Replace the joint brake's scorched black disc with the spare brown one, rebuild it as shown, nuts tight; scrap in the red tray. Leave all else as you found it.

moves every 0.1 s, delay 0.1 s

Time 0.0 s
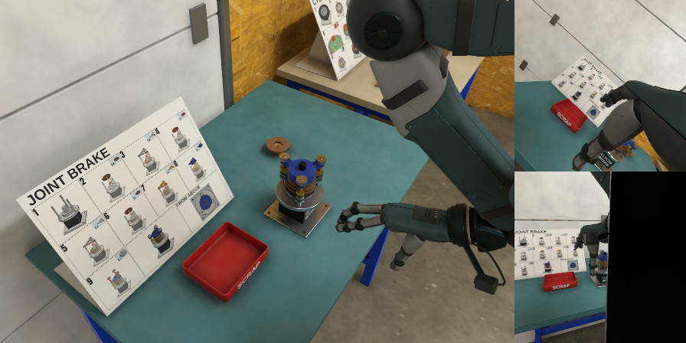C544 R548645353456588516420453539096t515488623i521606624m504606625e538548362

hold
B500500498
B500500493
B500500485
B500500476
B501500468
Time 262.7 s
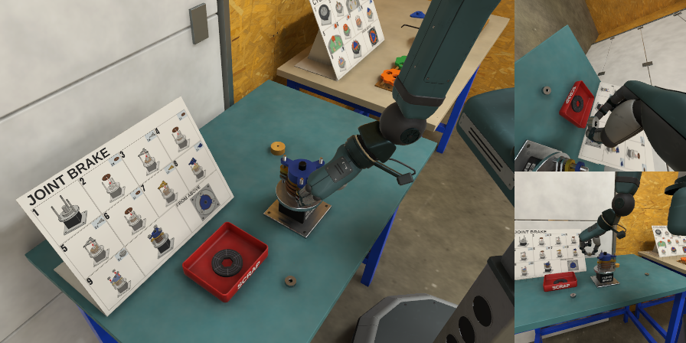C544 R524650391472588539418499443010t515528624i515562625m507545563e586517391

R486496555500513500500
R486499556500512500500
R487500554501511500500
R489500549501510500500
R491501541500508500500
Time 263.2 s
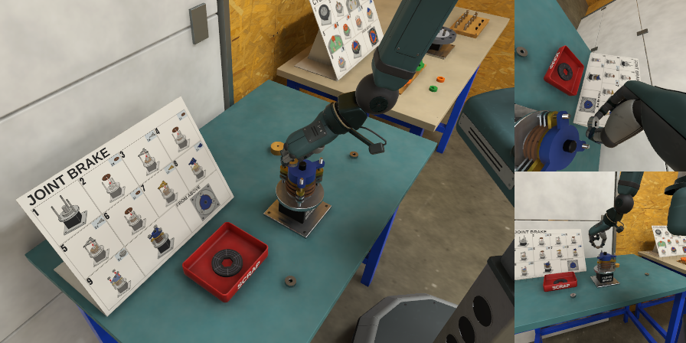C544 R518649418480588544408499461010t515528624i515562625m507545563e585519404

R493504530500506501500
R496509521501504501500
R498511512
R499509506500501500500
R500505502
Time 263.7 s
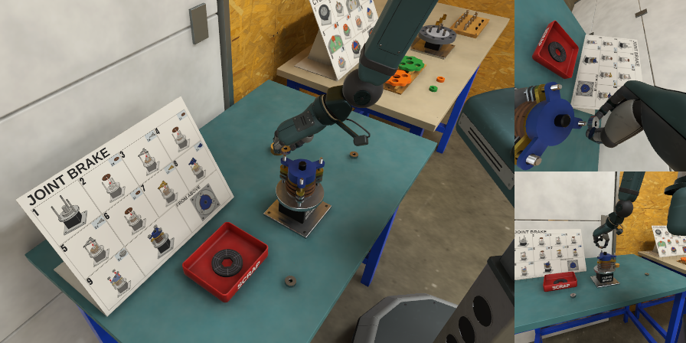C544 R516653427483588545406499467010t515528624i515562625m507545563e583523409

hold
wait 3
R500500499
R500501499
hold
R501502500
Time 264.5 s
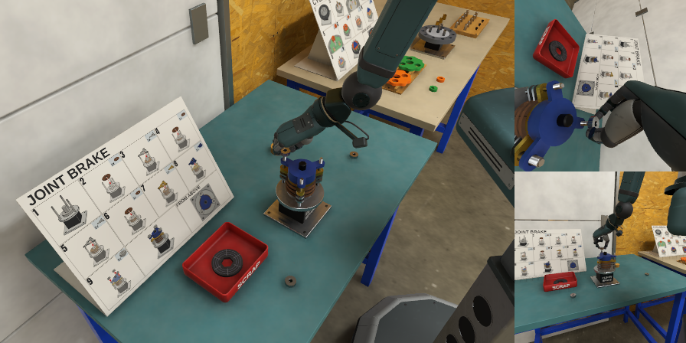C544 R516654427483588545406499467010t515528624i515562625m507545563e582524409

R501504500
R501505500
R500505500
R500505500
R500504500
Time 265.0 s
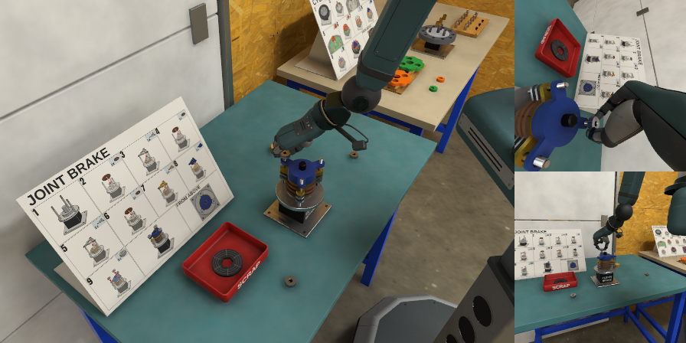C544 R516656427483588545406499467010t515528624i515562625m507545563e581526409

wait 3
Rt501508498i501492498
Rt500499500i500499500
Rt500498500i500502500
Rt500496500i500504500
hold
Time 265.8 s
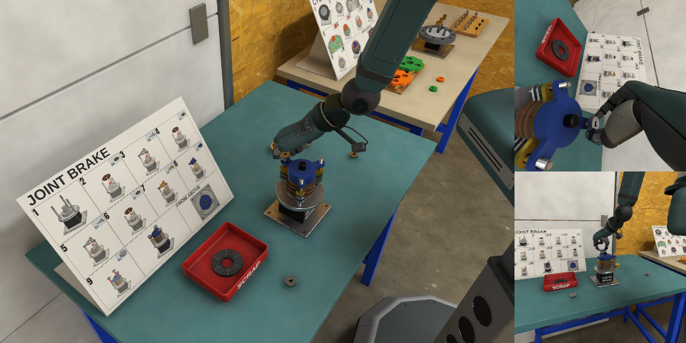C544 R516657427483588545406499467014t515525624i515565626m507545563e580526409

Ri500503500m500500501
Rt500501500i500503500m500499505
Rt500501500m500500506
Rm499500506
Rm499500506
Rm500499504
